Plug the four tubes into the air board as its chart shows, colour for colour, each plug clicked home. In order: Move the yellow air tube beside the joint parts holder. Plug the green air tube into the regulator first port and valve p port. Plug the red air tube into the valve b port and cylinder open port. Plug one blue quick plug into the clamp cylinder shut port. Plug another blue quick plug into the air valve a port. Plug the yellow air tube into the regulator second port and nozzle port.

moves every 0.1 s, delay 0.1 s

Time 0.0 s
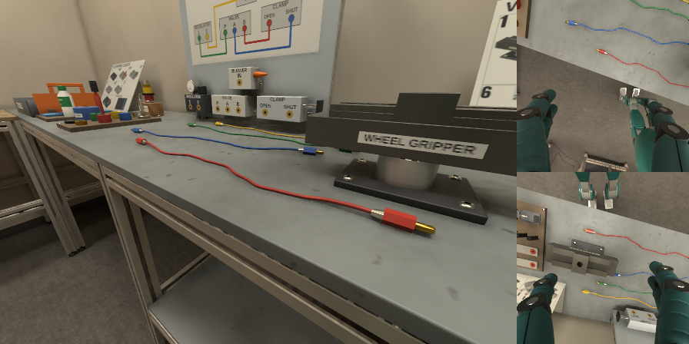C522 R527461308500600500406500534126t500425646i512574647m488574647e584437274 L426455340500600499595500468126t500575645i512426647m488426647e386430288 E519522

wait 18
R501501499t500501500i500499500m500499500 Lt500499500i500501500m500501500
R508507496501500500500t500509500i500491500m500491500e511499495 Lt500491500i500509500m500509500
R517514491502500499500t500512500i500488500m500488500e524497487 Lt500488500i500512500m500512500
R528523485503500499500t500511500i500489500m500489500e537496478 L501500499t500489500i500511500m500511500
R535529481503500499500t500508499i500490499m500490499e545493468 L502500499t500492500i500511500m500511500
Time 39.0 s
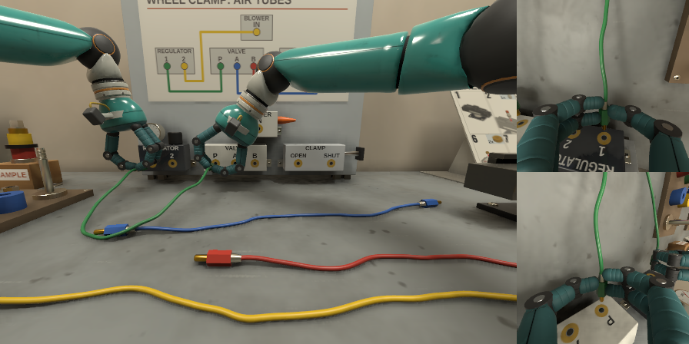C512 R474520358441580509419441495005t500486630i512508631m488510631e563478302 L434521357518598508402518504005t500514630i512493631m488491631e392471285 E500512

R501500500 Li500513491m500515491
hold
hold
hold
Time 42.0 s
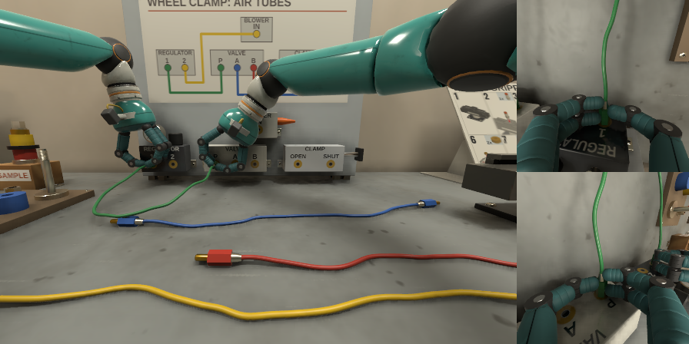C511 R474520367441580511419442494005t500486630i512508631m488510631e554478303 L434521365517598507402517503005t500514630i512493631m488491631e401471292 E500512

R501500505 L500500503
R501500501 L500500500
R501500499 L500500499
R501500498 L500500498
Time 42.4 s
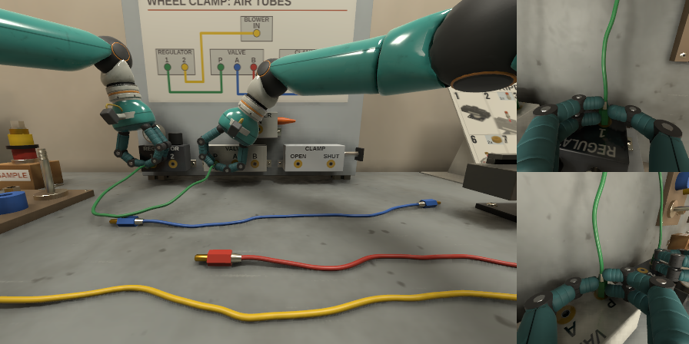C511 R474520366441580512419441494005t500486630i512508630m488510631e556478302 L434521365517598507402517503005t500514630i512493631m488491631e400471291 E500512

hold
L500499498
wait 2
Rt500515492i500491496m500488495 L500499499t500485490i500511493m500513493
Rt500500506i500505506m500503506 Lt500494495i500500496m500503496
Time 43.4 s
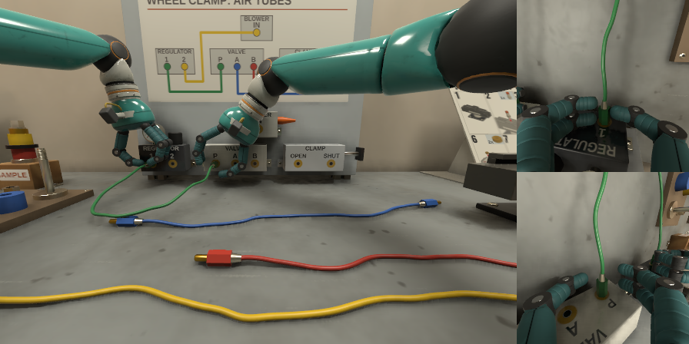C512 R474520366441580512419441494053t500465645i512535646m488535646e557478302 L434521365517598507402517503020t500520630i512483630m488482630e400471291 E500512

R507491493t500495500m500505500e515493501 L499489493t500502500m500498501
R514484485499501499500t500501499i500501500 L499483486499498500500e488489492
R526478477498504498500t500500499 L506478474499493501500m500501500
R537477472497507497500 L516478465498486502500
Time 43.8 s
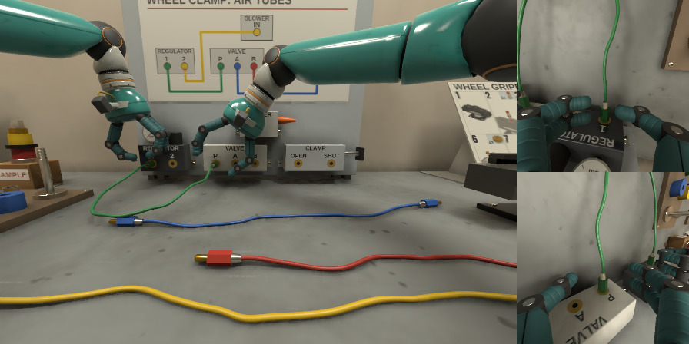C512 R479515361442581512419442496072t500455645i512544646m488545647e563476302 L434515360517598507401517500029t500524630i512478630m488478631e397469289 E500512

R547481471495512496500t500499500 L528486460497480503500
R551485472493515495500 L536494459496475504500
R552487473492516494500 L540500459495473504500
R553487473492517493500e543479481 L540501460495473504500
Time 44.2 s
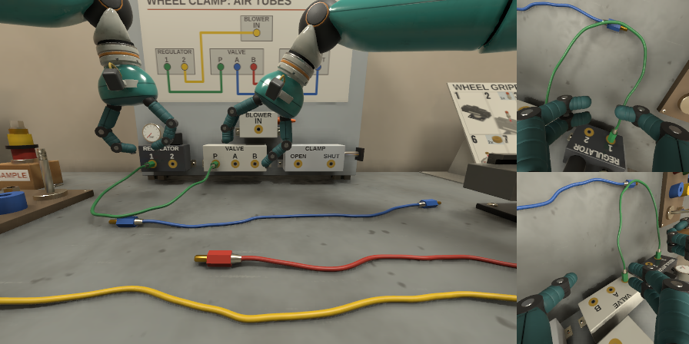C512 R499507349450585517416448515073t500454645i512544647m488545647e585470298 L447510343509599508406511469029t500524630i512478630m488478631e391465285 E500512

R553487473492517493500e540478479 L540503461496474504500e515495510
R553487473492517493500e536480477 L540505460496474504500
R552488474492516493500e534483475 L540507460496475504500
R552489474492516493500e532484473 L539509461495476504500
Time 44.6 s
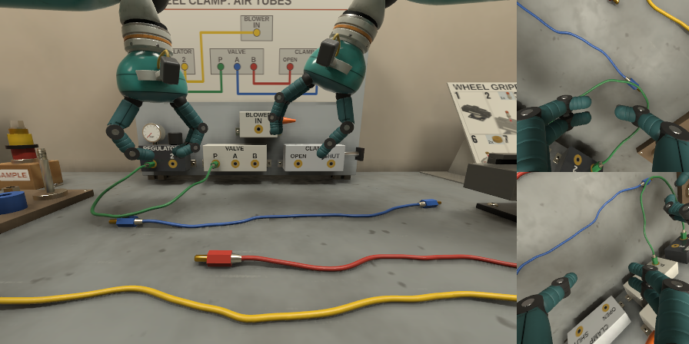C512 R522502337463591519419459542073t500454645i512544647m488545647e603461289 L464512326501600504424503435029t500524630i512478630m488478631e397463289 E500512

R553491474493517493500e532486470 L539509461496475503500
R553495474493516494500e530487468 L539510461496475503500
R553498474493515494500e528488467 L539510461496476504500
R553498474493515494500 L538509462496476504500
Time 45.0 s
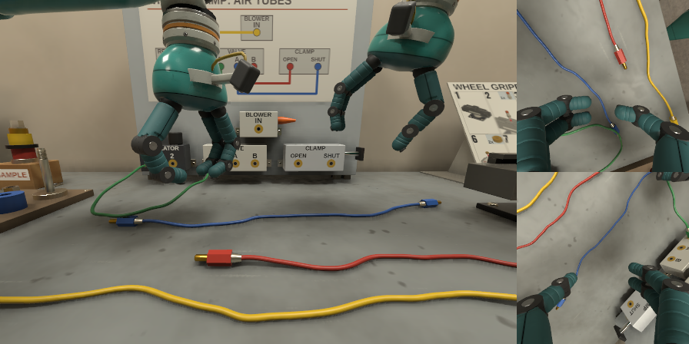C512 R545499326476596516429471564073t500454645i512544647m488545647e618455276 L481516309494600498452495412029t500524630i512478630m488478631e410465296 E500512

R553500473493515494500 L531513465496476503500
R554500473493515494500 L521518471497477503500
R553500474493515494500 L507519483497482503500
R552500474493515494500 L495516494498488502500
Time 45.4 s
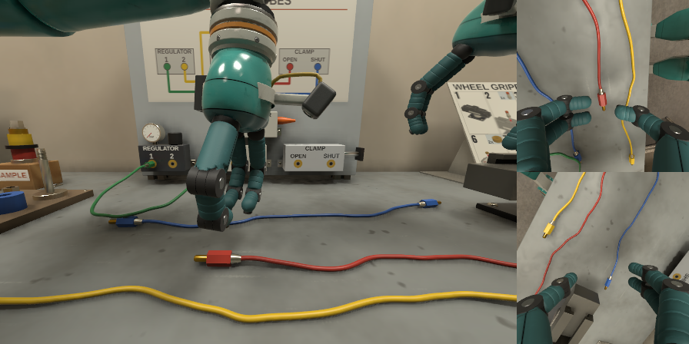C512 R569499314487599511444483581073t500454645i512544647m488545647e628451259 L493522295491599491484490402029t500524630i512478630m488478631e423468300 E500512

R552500474493515493500 L494509499
R553500474493515493500 L497503500
R554500474493515494500
R553501474493516494500
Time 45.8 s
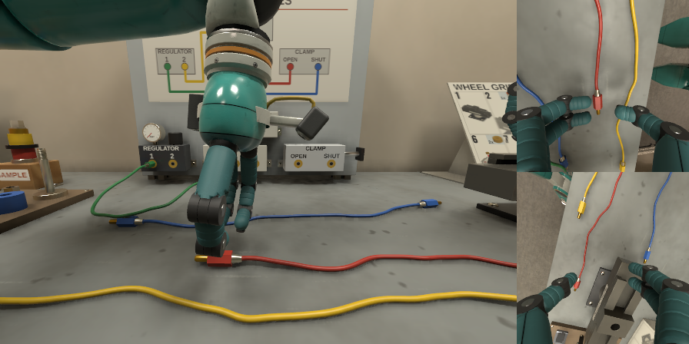C512 R592499302498600503463496593073t500454645i512544647m488545647e634447241 L491526294490599489492488401029t500524630i512478630m488478631e423470300 E500512

R551508476493516494500
R546518478494515494500
R529534486495513494500
R512545494496510495500
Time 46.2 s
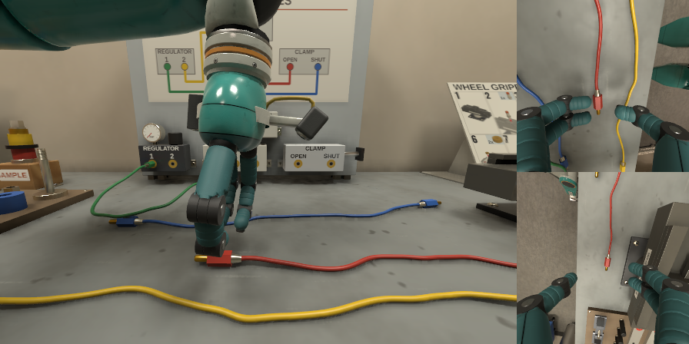C512 R613504292506600493486507599073t500454645i512544647m488545647e635443227 L491526294490599489492488401029t500524630i512478630m488478631e422470300 E500512

R503541499497507497500
R500529500498504498500
R499514500499502499500
hold
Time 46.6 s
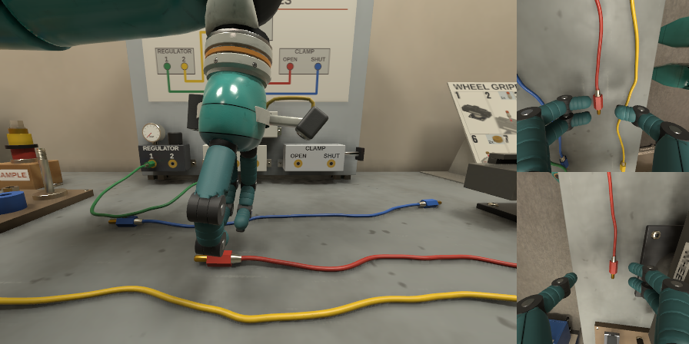C512 R615520291509599488495512599073t500454645i512544647m488545647e636445230 L491526294490599489492488401029t500524630i512478630m488478631e422470300 E500512

R500500500
R500500500
R500501500
R499506501
R497511502
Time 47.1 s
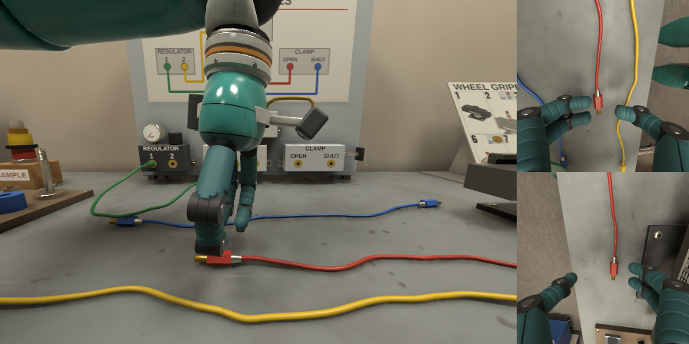C512 R615520291509599488496512599073t500454645i512544647m488545647e636446230 L491526294490599489492488401029t500524630i512478630m488478631e422470300 E500512

R498514502
R499514500
R500509493
R500504487
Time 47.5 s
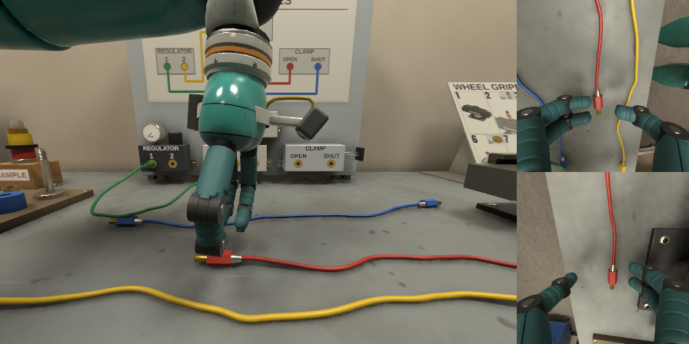C512 R614526291509599488495512599073t500454645i512544647m488545647e636447232 L491526294490599489492488401029t500524630i512478630m488478631e422470300 E500512

R500500484
R500500485 L500500500500499500500
R500500491
R500500497
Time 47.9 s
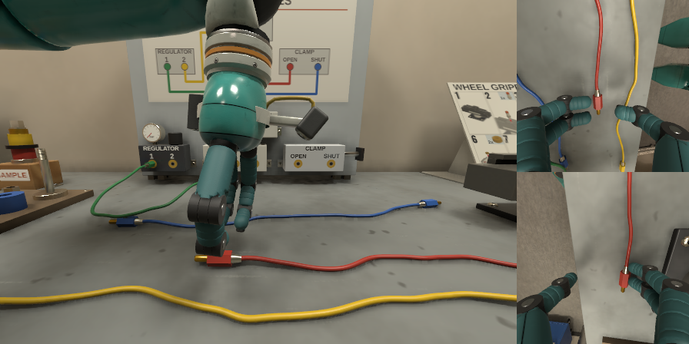C512 R614527285510599488495512599073t500454645i512544647m488545647e636444228 L491526294490599489492488401029t500524630i512478630m488478631e422470300 E500512

hold
hold
R500495502t500506494i500492489m500491490
R500490503t500511488i500488484m500488485
R500490506t500512485i500489486m500489486
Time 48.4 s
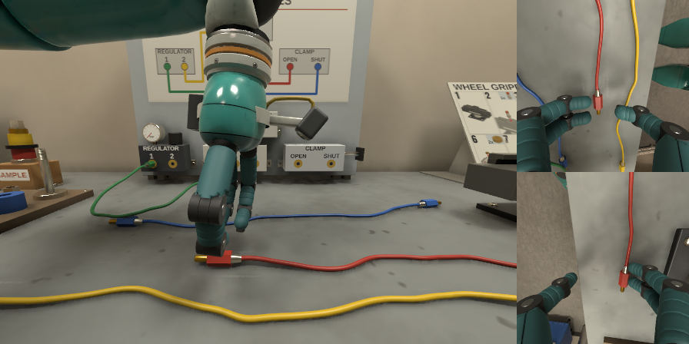C512 R614526285510599488495512599069t500456644i512541645m488542645e636444227 L491526294490599489493488401029t500524630i512478630m488478631e422470300 E500512

R500493508t500510490i500490493m500490492
R500496510t500506495i500490498m500490497
R500499510i500494499m500494499
R500501509t500503500i500495500m500495500
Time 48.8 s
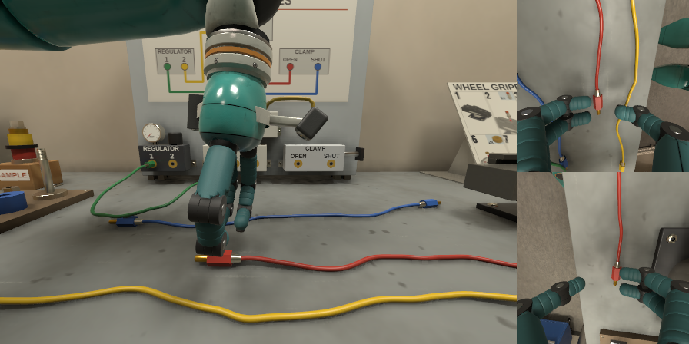C512 R614522288509599488496512599040t500470630i512527631m488527631e636445229 L491526294490599489493488401029t500524630i512478630m488478631e422470300 E500512

R501502507t500505500i500498500
R500503505t500501499i500497499m500497499
R500504503t500504498i500494498m500494498
R500504501t500501499i500499499m500499499
